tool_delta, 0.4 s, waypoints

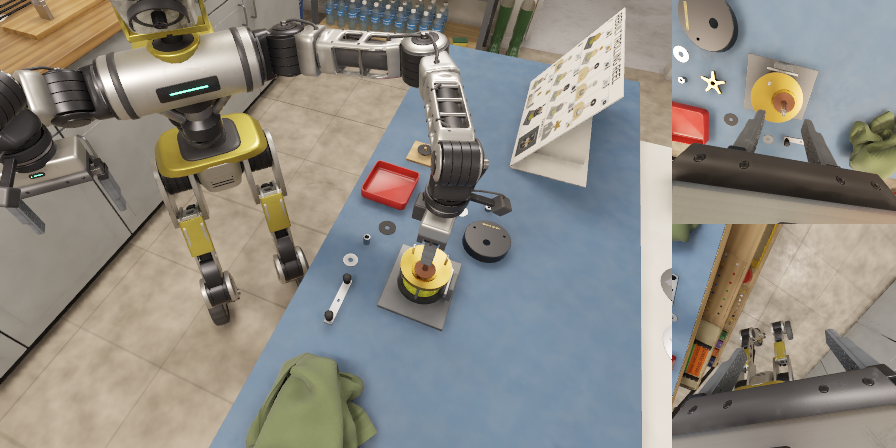R -408 484 397, 0 100 0, -93 0 -36, 110. L 162 619 420, 0 100 0, -41 0 -91, 51. Base. Camera 793, -2 79 61, 100 2 0

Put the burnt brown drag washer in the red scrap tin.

L500500571 B500500500
